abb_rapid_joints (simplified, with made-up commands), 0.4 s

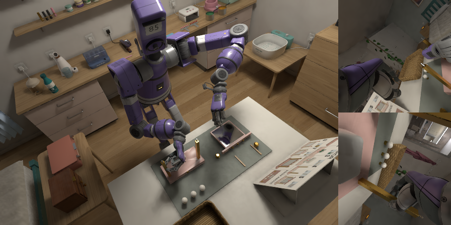R joints 39 14 -36 109 -56 -97 -18, 484 -252 153, 3 -97 -23, 99 5 -10, 11, tips 15 32 125, 24 59 126, 6 58 125, -10 43 56. L joints 131 54 -113 127 36 -32 51, 513 60 291, 48 -15 -87, -52 75 -41, 20, tips 15 -29 125, 24 -65 125, 6 -64 125, -10 -40 66. Torso joints 459. Base. Camera 935 -371 1087, -60 26 -75, 55 82 -15
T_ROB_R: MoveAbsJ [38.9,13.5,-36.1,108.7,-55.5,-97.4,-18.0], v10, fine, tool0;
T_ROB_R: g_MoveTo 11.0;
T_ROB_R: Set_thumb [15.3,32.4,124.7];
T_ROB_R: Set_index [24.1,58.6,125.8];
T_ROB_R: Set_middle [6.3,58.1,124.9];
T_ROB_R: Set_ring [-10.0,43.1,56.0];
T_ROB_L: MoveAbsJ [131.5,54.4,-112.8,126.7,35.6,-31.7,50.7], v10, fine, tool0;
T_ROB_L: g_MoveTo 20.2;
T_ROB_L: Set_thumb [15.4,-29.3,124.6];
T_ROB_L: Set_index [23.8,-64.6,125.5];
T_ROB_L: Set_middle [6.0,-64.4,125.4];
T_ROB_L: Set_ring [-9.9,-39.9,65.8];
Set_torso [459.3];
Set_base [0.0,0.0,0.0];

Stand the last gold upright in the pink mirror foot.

T_ROB_R: MoveAbsJ [37.7,13.5,-38.5,106.9,-59.7,-96.8,-14.8], v30, fine, tool0;
T_ROB_R: g_MoveTo 0.0;
T_ROB_R: Set_thumb [17.9,51.3,118.7];
T_ROB_R: Set_index [22.4,47.9,122.1];
T_ROB_R: Set_middle [5.8,52.2,122.4];
T_ROB_R: Set_ring [-10.0,42.3,55.6];
T_ROB_L: g_MoveTo 20.1;
T_ROB_L: Set_thumb [15.4,-29.1,124.6];
T_ROB_L: Set_index [23.7,-64.0,125.5];
T_ROB_L: Set_middle [6.0,-64.5,125.5];
T_ROB_L: Set_ring [-9.9,-40.0,65.4];
Set_base [-0.2,0.1,0.0];
